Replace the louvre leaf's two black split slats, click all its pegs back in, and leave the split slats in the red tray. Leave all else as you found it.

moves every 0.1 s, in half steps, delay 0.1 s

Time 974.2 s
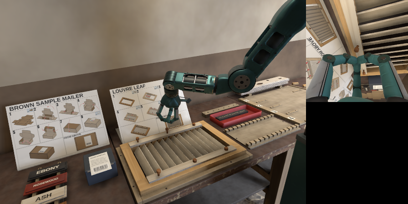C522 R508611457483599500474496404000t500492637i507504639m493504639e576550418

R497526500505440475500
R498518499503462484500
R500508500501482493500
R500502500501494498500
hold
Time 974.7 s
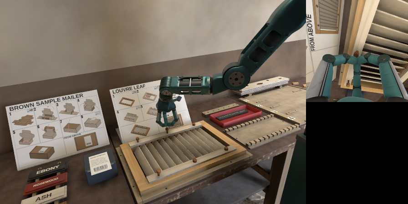C522 R508616457500600500513500401000t500492637i507504639m493504639e571547418

hold
R501500498500500500500
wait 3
R499508502
R499518502
R500526500
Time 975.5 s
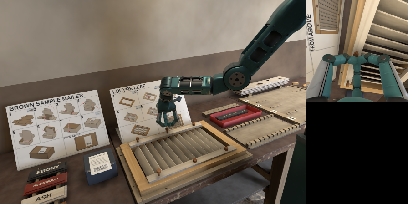C522 R508617457500600500513500401000t500492637i507504639m493504639e572547418

R500530500
R501528498
R503526497
R501526498
R503530500
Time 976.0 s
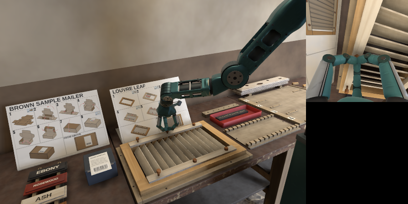C522 R508622456500600500513500401000t500492637i507504638m493504638e570545419

R502528501m506497496
R502524501
hold
R502522501
Rt500502499
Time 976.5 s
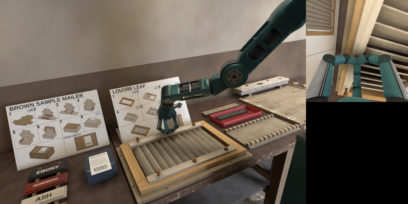C522 R508625456499600501513501401000t500492636i508504637m493504637e568544419

hold
hold
R500508503
R497492503
R488462498498494499500
R475432490500484500500
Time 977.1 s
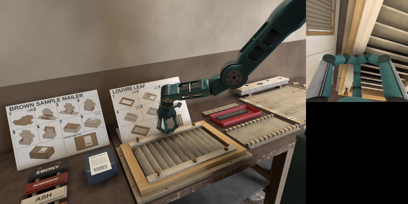C522 R507624456500600500513500401000t500492636i507504638m494504638e569545419

R458416478500472500500
R442414473500462500500
R426414470500456500500m505497496
R420418468500452500500
R419418469500452500500i495497496
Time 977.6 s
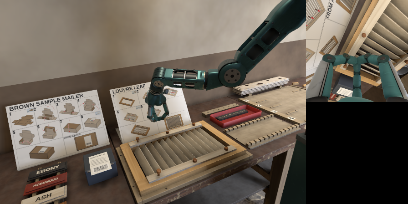C522 R494602450500600500542500409000t500492637i507504638m494504638e566543417

R421418470500452500500
R426420470498454499500m504497496
R432424469500456500500
R447440477499466502500
R465462486499478502500t500502499
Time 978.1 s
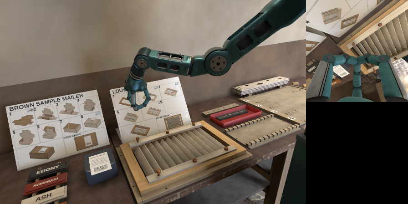C522 R474582442500600501575500434000t500492637i506504638m494504638e553531417

R484484494m504498497
R494494498
R500498500500500500500i496498497
Ri496498496
hold
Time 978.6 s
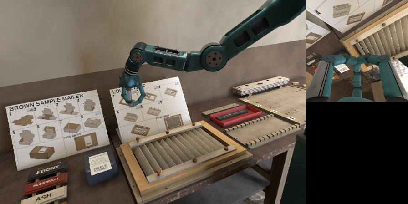C522 R471579441500600500579500439000t500492637i507504638m493504638e549527417

R500502500
R500508500e503510500
R500520500e503522500
R500534500t500501499e503534500
R500544500m503498497e502542501
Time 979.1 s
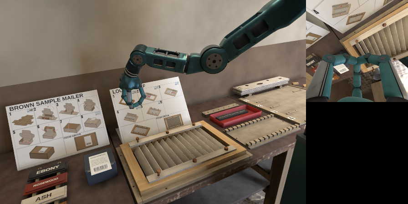C522 R471581441500600500579500439000t500492637i507504638m494504637e549529417

R500554500e503548500
R500556500i496498497e503550500
R500554500e503548500
R500546500e502546501
R500542500e502546501
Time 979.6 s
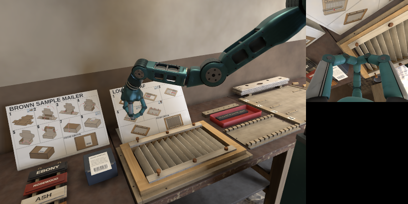C522 R471595441500600500579500439000t500492636i507504637m493504637e549541417

R500544500e502548501
R500548500e502548501
R500548500t500502499e503548500
R500546500i497498497e503548500
R500546500e502548501
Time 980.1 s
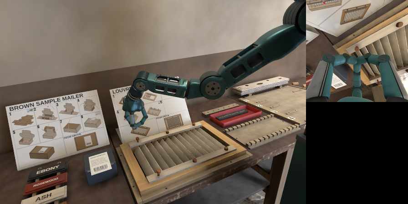C522 R471607441500600500579500439000t500492636i507504637m493504637e549553417

R500544500e502548501
R500536500e500548500
R500522500e502532501
hold
hold
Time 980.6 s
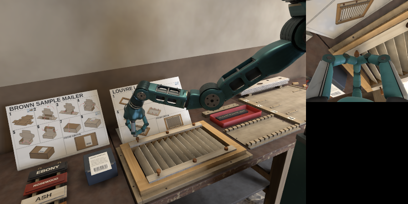C522 R471616441500600500579500439000t500492636i507504637m493504637e549565417

hold
hold
R502504501
R502510501
R500518500m503499497
R500526500
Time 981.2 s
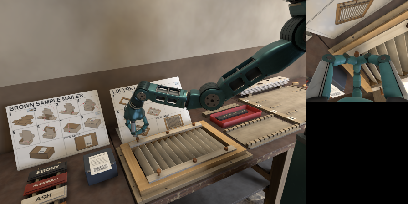C522 R471617441500600500579500439000t500492636i507504637m493504637e549565417

R500530500
R500528500
R500524500
R500524500
R500528500
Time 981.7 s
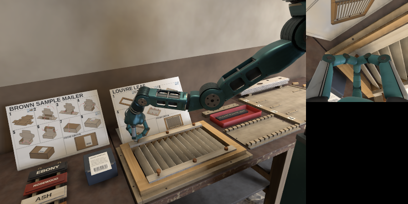C522 R471623441500600500579500439000t500492636i507504637m493504636e549564417

R500532500
R500528500
Rt500501500
hold
R500522500498500499500i497498499
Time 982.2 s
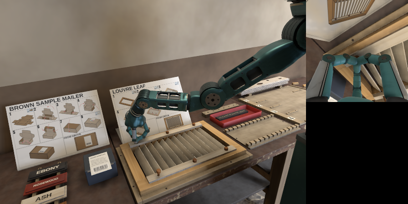C522 R471625441499600501579501439000t500493635i507504636m493504635e549564417

hold
hold
R500508500
R501496498
R505476488
R510458472500502500500
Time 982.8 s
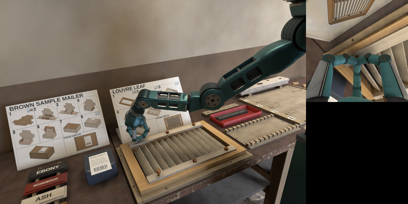C522 R471625441500600500579500439000t500492635i507504636m493504636e549565417

R522458448500506500500
R533474426500510500500
R537488409500512500500
R541496401500514497500
R542498397500514497500
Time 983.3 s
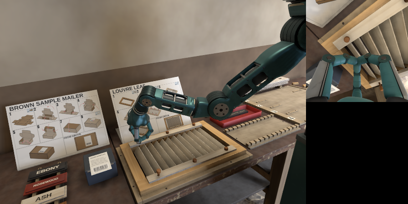C522 R477617427499600500575501434000t500492636i507504637m493504636e555572409

R542498397498514499500
R543496398498514499500
R542498400498514499500
R539498403500514500500
R536498413501512498500
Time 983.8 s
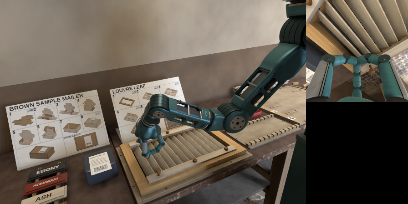C522 R487616400499600500566500425000t500492636i507504637m493504636e562578396

R528498435500508497500m503498498
R519500458498506499500
R509500479
hold
hold
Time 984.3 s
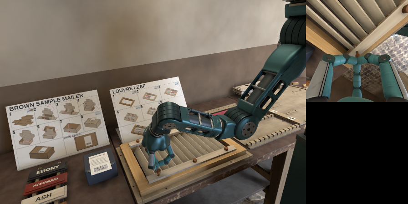C522 R494616385499600500560501420000t500492636i507504637m493504636e565579389

hold
hold
R501510498
R501518496
R501526496
